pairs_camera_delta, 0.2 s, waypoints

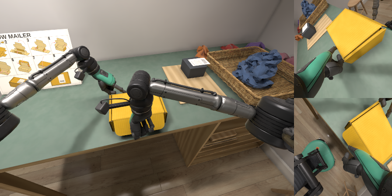R -10 157 445, 30 95 10, -34 0 94, 0, tips 30 83 85, 24 141 100, 5 40 64, -10 38 58, -14 29 74. L -199 -16 653, -22 69 69, -97 -6 -24, 0, tips 30 -83 85, 27 -143 97, 5 -40 64, -10 -38 58, -13 -30 80. Base. Head 0 41. Camera 1338, 0 -69 -72

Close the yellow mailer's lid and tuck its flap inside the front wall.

R: position x=-6 y=+4 z=+12 rotation rx=-3.0 ry=+4.4 rz=+2.0 thumb thumb_x=+0 thumb_y=+0 thumb_z=+0 index index_x=+5 index_y=+2 index_z=-2 middle middle_x=+0 middle_y=+0 middle_z=+0 ring ring_x=+0 ring_y=-1 ring_z=+0 little little_x=+4 little_y=+1 little_z=-2 | L: position x=+0 y=+0 z=+1 rotation rx=-0.1 ry=+0.1 rz=+0.0 thumb thumb_x=+0 thumb_y=+0 thumb_z=+0 index index_x=+0 index_y=+0 index_z=-1 middle middle_x=+0 middle_y=+0 middle_z=+0 ring ring_x=+0 ring_y=+1 ring_z=+1 little little_x=+2 little_y=+0 little_z=-2 | base forward=+0 left=+0 turn_left=+0.0
